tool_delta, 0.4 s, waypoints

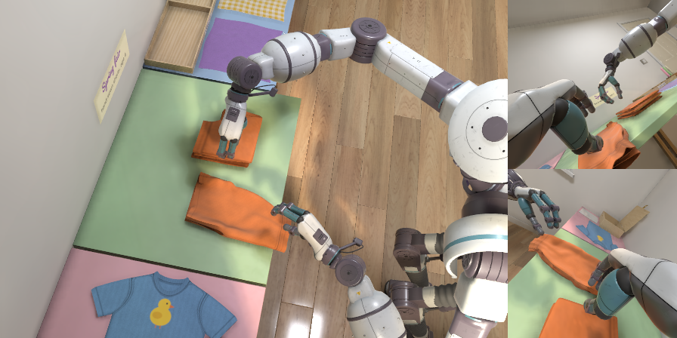R 21 1512 997, -2 100 -5, -37 -5 -93, 30, tips 21 32 153, 30 84 154, 6 83 154. L 182 1548 768, -67 54 51, 43 84 -34, 57, tips 21 -20 153, 30 -97 155, 6 -97 155. Base. Camera 2389, 5 85 52, 100 -6 0

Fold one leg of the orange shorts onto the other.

R500500500500500500499t500500500i500500500m500501501 L504505493510489491499t500500500i500501500m500500500 B500500500
